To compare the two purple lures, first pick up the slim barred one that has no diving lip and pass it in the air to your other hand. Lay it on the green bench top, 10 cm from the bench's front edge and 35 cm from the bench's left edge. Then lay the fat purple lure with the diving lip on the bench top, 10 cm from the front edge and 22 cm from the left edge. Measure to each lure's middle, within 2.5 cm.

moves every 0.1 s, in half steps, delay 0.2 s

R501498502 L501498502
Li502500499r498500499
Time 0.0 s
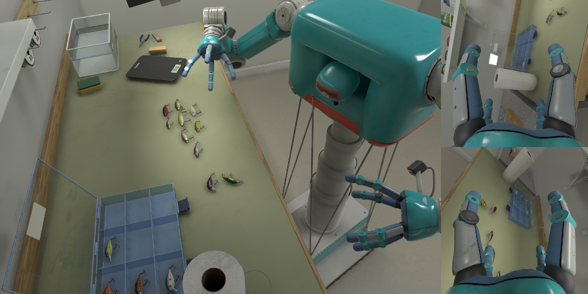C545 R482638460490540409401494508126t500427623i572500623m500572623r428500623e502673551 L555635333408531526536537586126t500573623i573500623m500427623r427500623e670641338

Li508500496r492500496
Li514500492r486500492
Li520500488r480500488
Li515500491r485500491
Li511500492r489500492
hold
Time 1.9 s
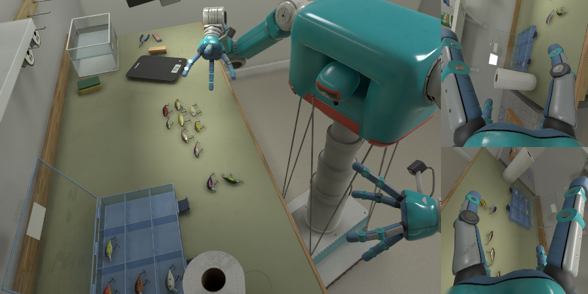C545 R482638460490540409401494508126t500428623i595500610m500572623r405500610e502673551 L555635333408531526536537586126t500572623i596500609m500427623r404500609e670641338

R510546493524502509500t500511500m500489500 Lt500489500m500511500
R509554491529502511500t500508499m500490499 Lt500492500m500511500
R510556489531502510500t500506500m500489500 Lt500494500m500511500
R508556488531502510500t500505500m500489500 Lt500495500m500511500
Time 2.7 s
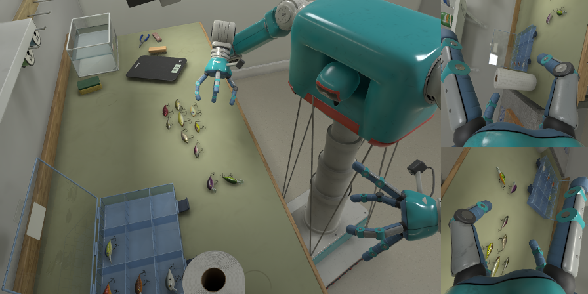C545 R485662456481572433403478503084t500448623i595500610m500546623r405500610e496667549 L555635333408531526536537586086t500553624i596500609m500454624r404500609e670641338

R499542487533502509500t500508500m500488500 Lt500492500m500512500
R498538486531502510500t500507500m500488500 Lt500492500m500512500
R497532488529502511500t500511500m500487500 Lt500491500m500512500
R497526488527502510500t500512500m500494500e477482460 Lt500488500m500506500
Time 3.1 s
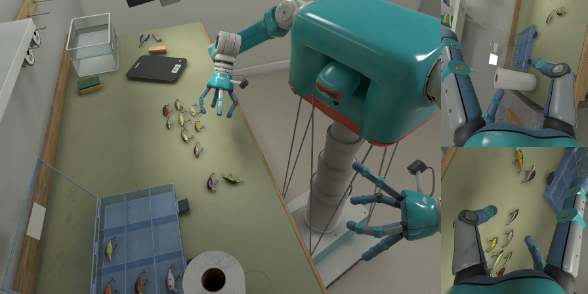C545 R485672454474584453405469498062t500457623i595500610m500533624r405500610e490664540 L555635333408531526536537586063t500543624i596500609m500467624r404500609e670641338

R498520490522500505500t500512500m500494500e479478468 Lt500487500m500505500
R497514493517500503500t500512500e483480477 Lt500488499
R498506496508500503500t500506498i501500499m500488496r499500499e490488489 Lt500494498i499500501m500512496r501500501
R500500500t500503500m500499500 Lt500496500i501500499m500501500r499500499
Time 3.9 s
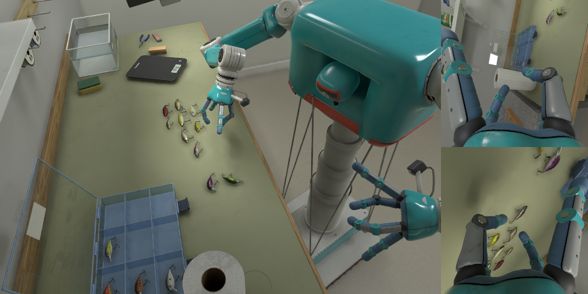C545 R483678452469590469407465493024t500479621i594500610m500516621r406500610e485659533 L555635333408531526536537586035t500525623i595500609m500476623r405500609e670641338

R503496501 L503496501
R503494501i503500497m500506502r497500497 L503494501
hold
hold
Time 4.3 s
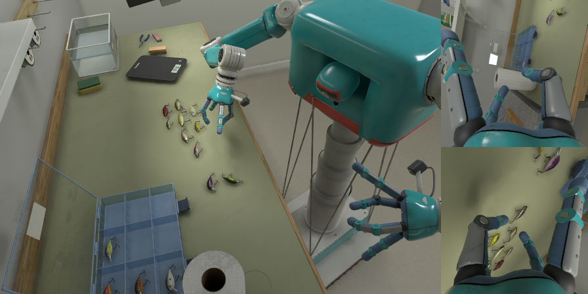C545 R483678452469590469407465493032t500477623i594500610m500522623r406500610e485659532 L555635333408531526536537586036t500525623i595500610m500475623r405500610e670641338

hold
R491504491508500494500e490484487
R482510480516500486500e478466473
R473516471520500482500e475458461
R470520468523500478500e476460454
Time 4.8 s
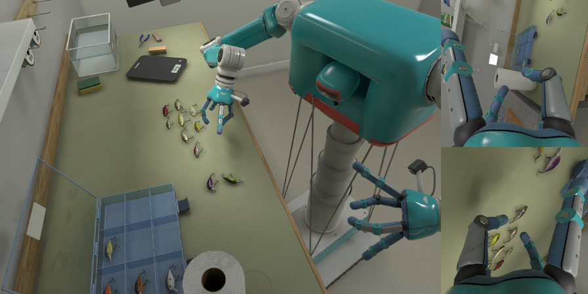C545 R482679451472592473406468491033t500477623i594500610m500523623r406500610e483655529 L555635333408531526536537586036t500525623i595500610m500475623r405500610e670641338

R470522468525500477500e480462448
R470524468523500478500e487466442
R471526471522500481500e494480445
R476528476519500484500e501494449
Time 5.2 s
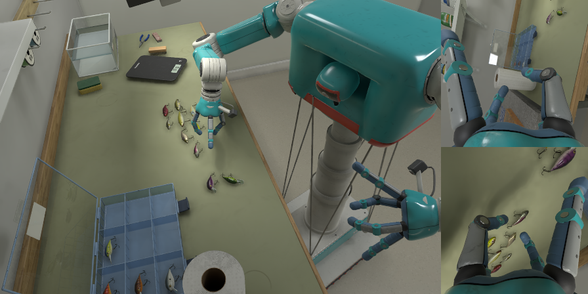C545 R475684445487599490402486488033t500477623i594500610m500523623r406500610e478647518 L555635333408531526536537586036t500525623i595500610m500475623r405500610e670641338

R483528483512500488500
R490526489507500492500
R496516495
R499504498
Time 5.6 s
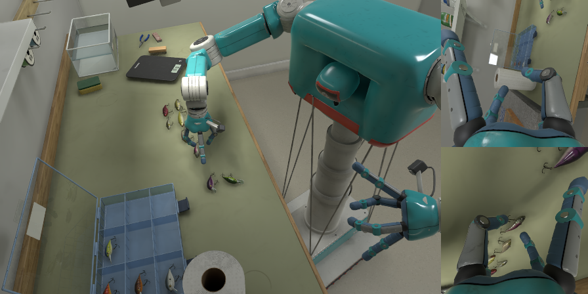C545 R471691440499600502401499487033t500477623i594500610m500523623r406500610e479647509 L555635333408531526536537586036t500525623i595500610m500475623r405500610e670641338

hold
R501498502
hold
R498500501
R494504501500498500500
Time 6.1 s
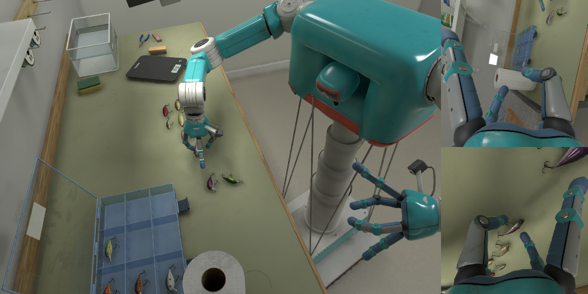C545 R470692440499600503401500487033t500477623i594500610m500523623r406500610e479647509 L555635333408531526536537586036t500525623i595500610m500475623r405500610e670641338

R492506502502496499500
R494506501
R494504501500496500500
R494506501
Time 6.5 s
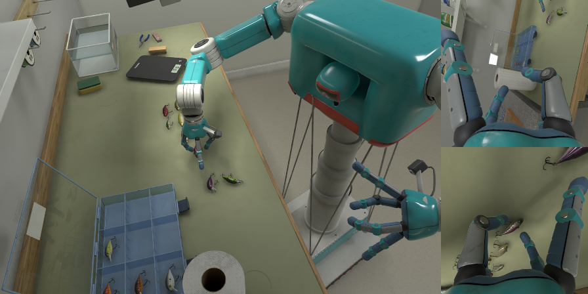C545 R469694440500600504401500485033t500477623i594500610m500523623r406500610e479647508 L555635333408531526536537586036t500525623i595500610m500475623r405500610e670641338

R492506502500498500500
R494506501500496500500
R496506500
R498506501
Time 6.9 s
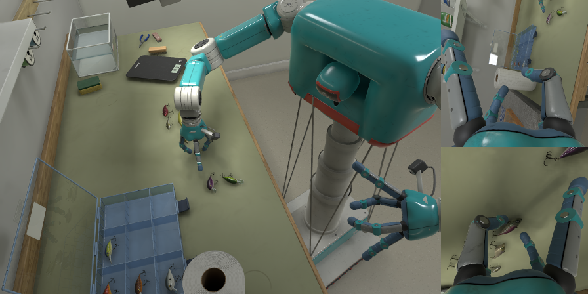C545 R467696440500600504402500483033t500477623i594500610m500523623r406500610e479648508 L555635333408531526536537586036t500525623i595500610m500475623r405500610e670641338

R500508500
R500508500
R503508501
R503508501
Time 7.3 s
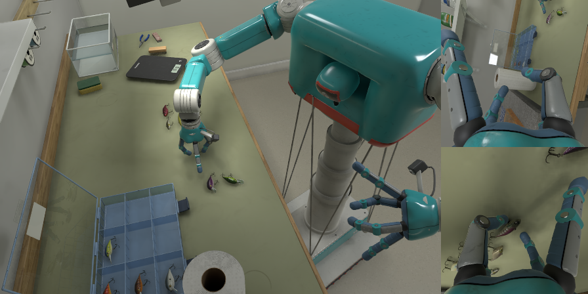C545 R466698440499600504402500482033t500477623i594500610m500523623r406500610e480648508 L555635333408531526536537586036t500525623i595500610m500475623r405500610e670641338

R503508501
R500508500
R500510500
R501498502
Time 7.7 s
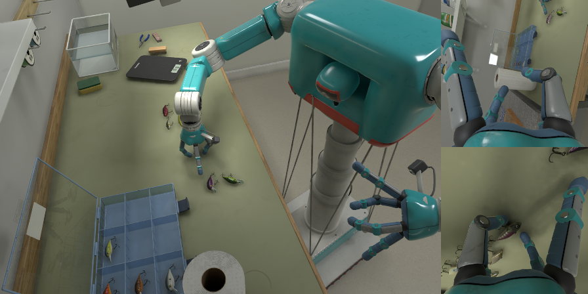C545 R466701440499600504402500482033t500477623i594500610m500523623r406500610e480650508 L555635333408531526536537586036t500525623i595500610m500475623r405500610e670641338

hold
R500498500
hold
Rm500501500
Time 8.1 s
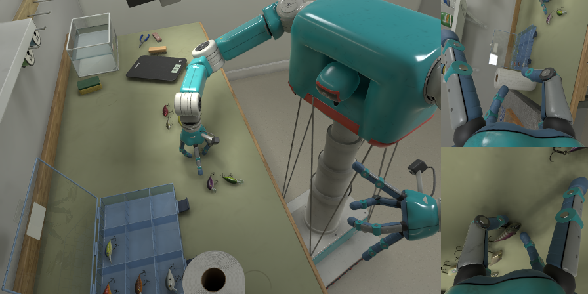C545 R466701440500600504402500482033t500477623i594500610m500523623r406500610e480650508 L555635333408531526536537586036t500525623i595500610m500475623r405500610e670641338

hold
Rt500499500
R503498501
R506498499t500501500i502500498r498500498
R506498499t500505500m500496500
hold
Rt500505500m500495500
Rt500505500m500495500
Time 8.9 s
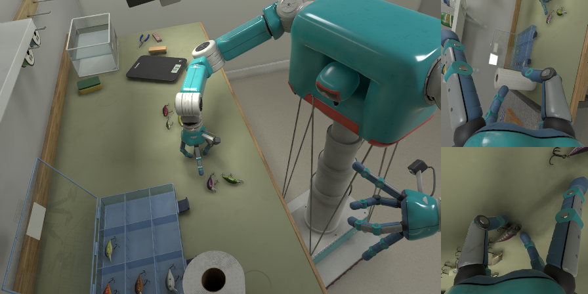C545 R467701440499600504402500482030t500479623i594500611m500522623r406500611e480650508 L555635333408531526536537586036t500525623i595500610m500475623r405500610e670641338

Rt500505500m500495500
Rt500505500m500495500
Rt500505500m500495500
Rt500505500m500495500
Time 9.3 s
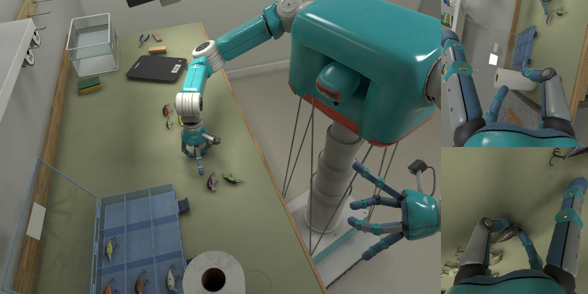C545 R467700440499600504402500482018t500485623i594500611m500517623r406500611e480650508 L555635333408531526536537586036t500525623i595500610m500475623r405500610e670641338

Rt500505500m500495500
Rt500503498m500496498
Rt500507495i500500499m500488493r500500499
Rt500512492i497500502m500481488r503500502
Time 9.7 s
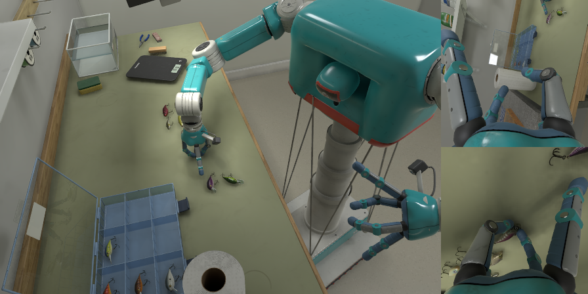C545 R467700440499600504402500482011t500489624i594500611m500514624r406500611e480650508 L555635333408531526536537586036t500525623i595500610m500475623r405500610e670641338

Rt500508495i495500504m500487492r505500504
Rt500504498i495500503m500493497r505500503
R502496499m500493497
R500492500i499500501r501500501
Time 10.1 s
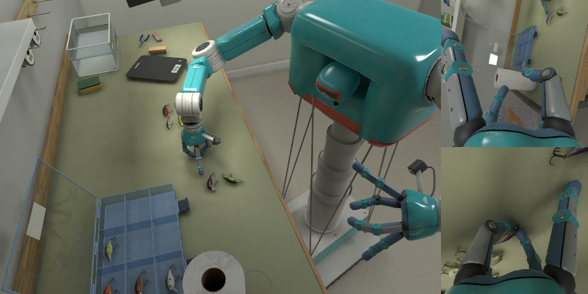C545 R467701440499600504402500482009t500490622i588500615m500512622r412500615e480650508 L555635333408531526536537586036t500525623i595500610m500475623r405500610e670641338

R501486502
R501480502
R501474502
R503468501
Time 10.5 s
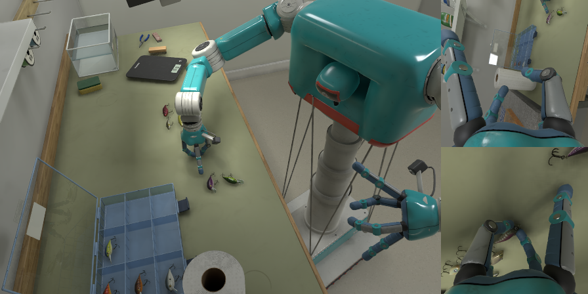C545 R467699440499600504402500482010t500490623i585500618m500513623r415500618e480649508 L555635333408531526536537586036t500525623i595500610m500475623r405500610e670641338

R503474501
hold
hold
R503494501499500498500 L499498503502500499500
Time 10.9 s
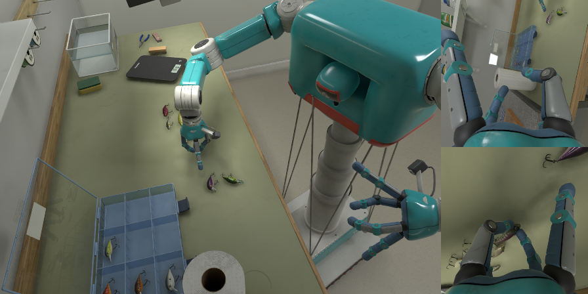C545 R467694440499600504402500482010t500490623i586500617m500513623r414500617e479647508 L555635333408531526536537586036t500525623i595500610m500475623r405500610e670641338

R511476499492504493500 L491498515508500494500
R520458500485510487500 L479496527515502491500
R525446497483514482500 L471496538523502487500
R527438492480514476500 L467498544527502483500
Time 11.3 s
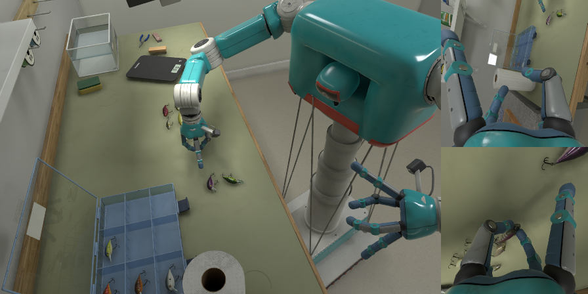C545 R469691439503600499401503484010t500490623i586500617m500513623r414500617e479647510 L554635335409532527538532587036t500525623i595500610m500475623r405500610e668639337

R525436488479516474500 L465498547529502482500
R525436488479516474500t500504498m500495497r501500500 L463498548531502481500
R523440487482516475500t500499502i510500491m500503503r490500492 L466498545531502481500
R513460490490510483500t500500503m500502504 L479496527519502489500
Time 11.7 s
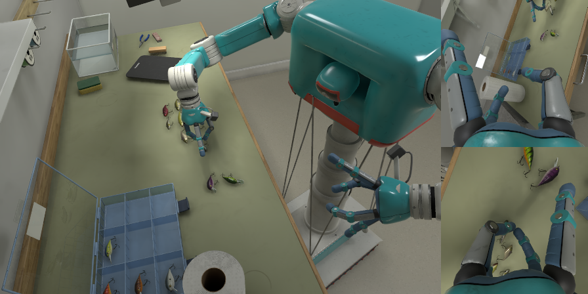C545 R475678437519597483402519495000t500494621i586500617m500506620r414500617e478647513 L546635345414536536542508591036t500525623i595500610m500475623r405500610e660633332

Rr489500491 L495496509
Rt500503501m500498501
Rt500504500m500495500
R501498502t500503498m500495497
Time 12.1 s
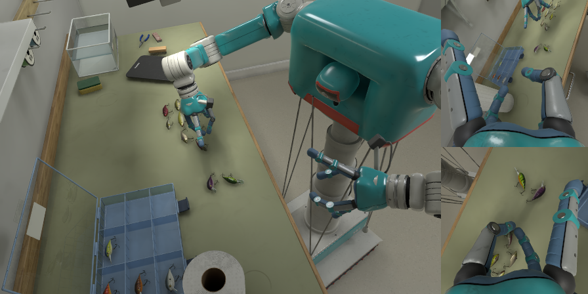C545 R477671434528593475404528499001t500494623i592500612m500508623r406500610e478647513 L542635350417538541543495590036t500525623i595500610m500475623r405500610e656633331

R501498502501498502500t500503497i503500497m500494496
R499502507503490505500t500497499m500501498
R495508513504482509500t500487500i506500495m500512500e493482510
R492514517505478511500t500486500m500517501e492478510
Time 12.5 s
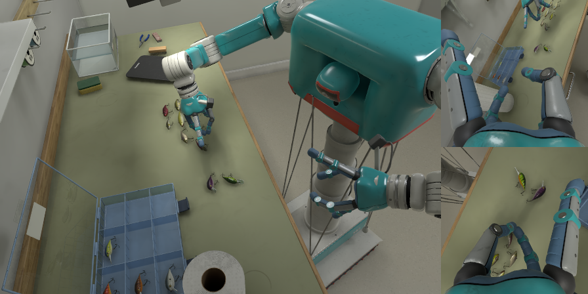C545 R477671435527593476404527498000t500495623i592500612m500506622r406500610e478646513 L542635350417538541543495590036t500525623i595500610m500475623r405500610e656633331

R491516519506474513500t500485500e493482510
R490518520507470515500i502500498m500510501e496490506
R490518520508470516500
R490520522508470516500t500498501
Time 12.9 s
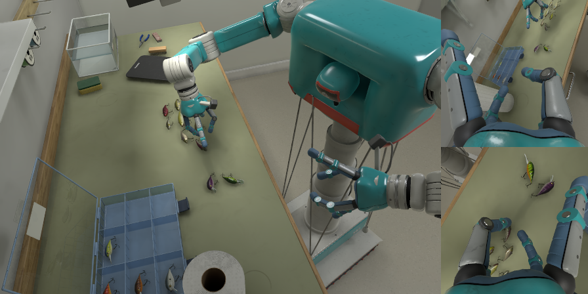C545 R475675439522596485404519481027t500480623i596500608m500520623r406500610e477642515 L542635350417538541543495590036t500525623i595500610m500475623r405500610e656633331

R490520522508470516500
R490522522506470517500i502500498
R492524521506470517500
R492528521507470515500
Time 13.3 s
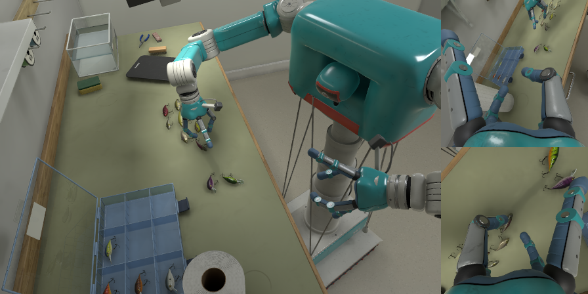C545 R472680444513599495409510460033t500477623i594500610m500523623r405500610e477642516 L542635350417538541543495590036t500525623i595500610m500475623r405500610e656633331

R492530521507472515500
R493532519506476513500
R493532514505480511500
R496534511504484509500
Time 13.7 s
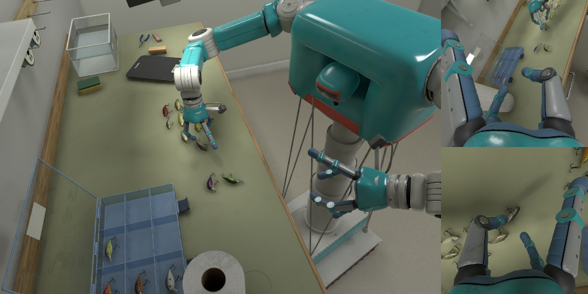C545 R470687448502600501420502441033t500477623i595500610m500523623r405500610e477643519 L542635350417538541543495590036t500525623i595500610m500475623r405500610e656633331

R499530507503490505500
R500514504
R501502502
hold
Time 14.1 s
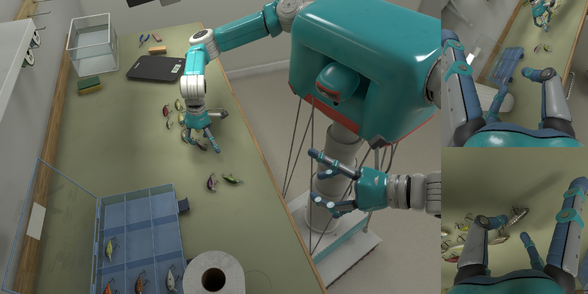C545 R469694451497600504426500433033t500477623i595500610m500523623r405500610e477645520 L542635350417538541543495590036t500525623i595500610m500475623r405500610e656633331

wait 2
R501500502
R501504502
R501506502500502500500
R501508502
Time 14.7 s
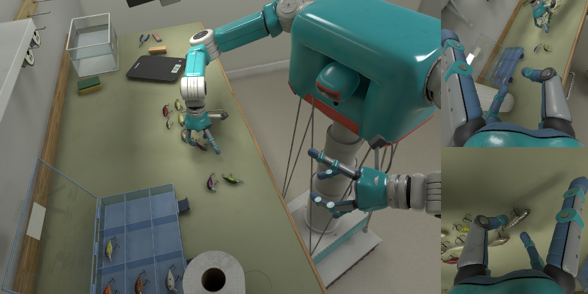C545 R469695451497600504426500433033t500477623i595500610m500523623r405500610e478645520 L542635350417538541543495590036t500525623i595500610m500475623r405500610e656633331

R501508502
R501508502
R500510500
R500510500
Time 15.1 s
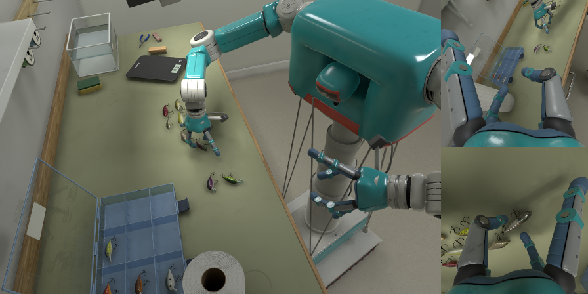C545 R469697451497600504426500433033t500477623i595500610m500523623r405500610e478646520 L542635350417538541543495590036t500525623i595500610m500475623r405500610e656633331

R503508501
R503508501
R503508501
R500508500
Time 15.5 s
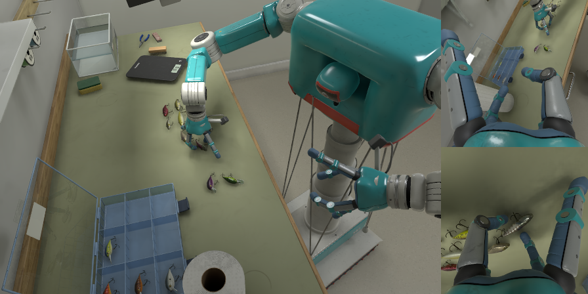C545 R469700451497600504426500433033t500477623i595500610m500523623r405500610e478648520 L542635350417538541543495590036t500525623i595500610m500475623r405500610e656633331

R500498500
hold
hold
hold
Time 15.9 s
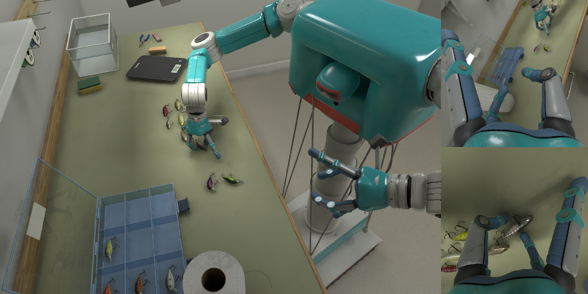C545 R469700451497600504426500433033t500477623i595500610m500523623r405500610e478648520 L542635350417538541543495590036t500525623i595500610m500475623r405500610e656633331

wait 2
Rt500506500i502500498m500495500
hold
Rt500506500m500495500
Rt500506500m500495500
Rt500506500m500495500
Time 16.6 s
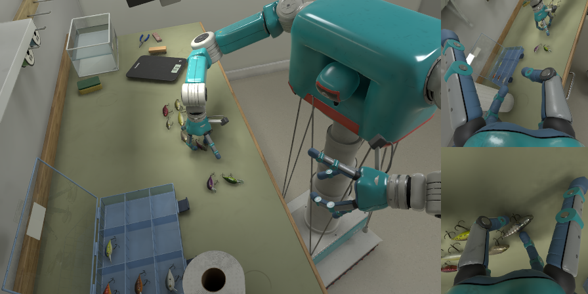C545 R469700451497600504426500433025t500481623i594500610m500520623r405500610e478648520 L542635350417538541543495590036t500525623i595500610m500475623r405500610e656633331

Rt500506500m500495500
Rt500506500m500494500
Rt500506500m500494500
Rt500502498i502500498m500496498
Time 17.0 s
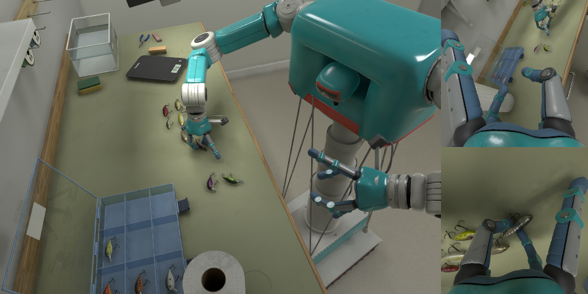C545 R469700451497600504426500433014t500488624i594500610m500515624r405500610e478648520 L542635350417538541543495590036t500525623i595500610m500475623r405500610e656633331

Rt500506496i501500499m500490494r500500499
Rt500510493i498500502m500484490r503500502
Rt500512493i495500504m500484490r505500504
Ri494500505r505500504
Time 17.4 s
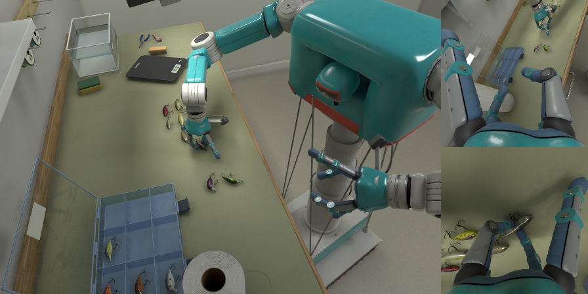C545 R469700451497600504426500433010t500489623i594500611m500513623r406500611e478648520 L542635350417538541543495590036t500525623i595500610m500475623r405500610e656633331

Ri494500504m500485492r504500503
Ri495500503
R501494502i496500502r502500501
R501490502i495500503
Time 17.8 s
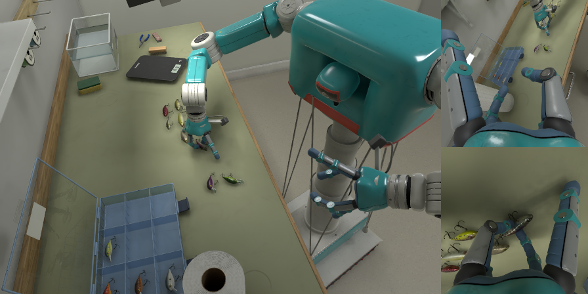C545 R469700451497600504426500433009t500490623i587500616m500512622r414500617e478648520 L542635350417538541543495590036t500525623i595500610m500475623r405500610e656633331

R500482500i494500503
R502476499
R503470501i495500503r497500498
R502470504i495500502
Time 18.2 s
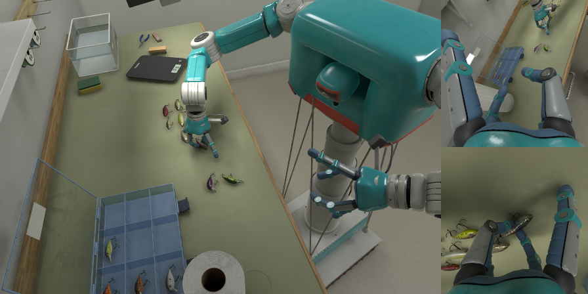C545 R469698451497600504426500433009t500490623i581500619m500512622r419500620e478646520 L542635350417538541543495590036t500525623i595500610m500475623r405500610e656633331

R501482502
hold
hold
R511478499488498499500 L493496510501502502500
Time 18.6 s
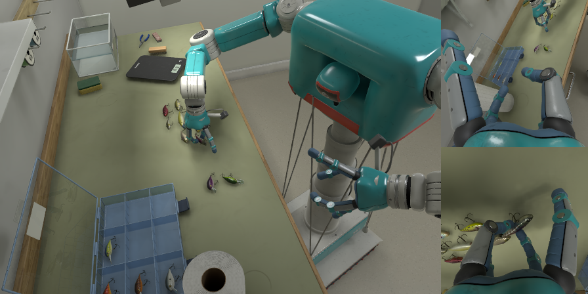C545 R469694451497600504425500433009t500490623i576500622m500512622r418500620e477645520 L542635350417538541543495590036t500525623i595500610m500475623r405500610e656633331

R523458498479496497500 L484496518502504504500
R527446496471496494500 L477496526501504506500
R528440489467496491500 L475496527502506508500
R527436483466496489500 L472496530502506508500
